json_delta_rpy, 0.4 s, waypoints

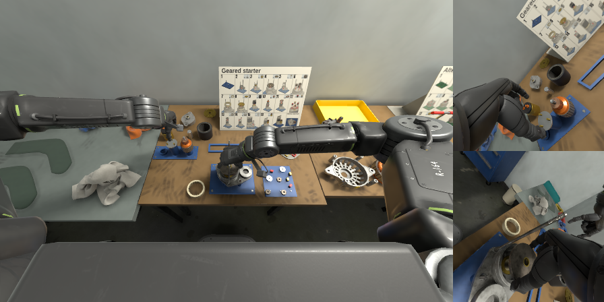R 392 -10 116, 17 -1 -99, 1 100 -1, 46, tips 13 0 105, 13 78 106, 5 38 52, -8 36 47, -19 35 43. L 507 207 187, 2 13 -99, -100 5 -1, 42, tips 13 -2 105, 13 -77 106, 5 -37 63, -9 -34 55, -18 -33 50. Base. Head 0 56. Camera 126 2 621, 56 0 -83, 0 -100 0

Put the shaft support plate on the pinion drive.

{"right": {"position": {"x": -0.6, "y": 1.5, "z": -12.9}, "rotation": {"roll": 0.2, "pitch": -0.1, "yaw": 0.0}, "grip": 0.38, "thumb": {"thumb_x": 0.9, "thumb_y": 24.4, "thumb_z": -0.1}, "index": {"index_x": 0.7, "index_y": -25.1, "index_z": -0.4}, "middle": {"middle_x": 0.0, "middle_y": 0.0, "middle_z": -0.1}, "ring": {"ring_x": -0.1, "ring_y": 0.1, "ring_z": -0.2}, "little": {"little_x": 0.2, "little_y": 0.0, "little_z": 0.0}}, "left": {"position": {"x": 16.5, "y": 31.7, "z": -48.5}, "rotation": {"roll": -0.6, "pitch": 0.4, "yaw": 19.3}, "thumb": {"thumb_x": 0.0, "thumb_y": 0.5, "thumb_z": 0.4}, "index": {"index_x": 0.0, "index_y": -0.2, "index_z": 0.0}, "middle": {"middle_x": 0.0, "middle_y": -0.2, "middle_z": -0.3}, "ring": {"ring_x": -0.1, "ring_y": 0.0, "ring_z": 0.4}, "little": {"little_x": -0.2, "little_y": 0.0, "little_z": 0.2}}, "base": {"forward": 0.0, "left": -0.1, "turn_left": 0.0}, "head": {"pan": 0.0, "tilt": -0.1}}
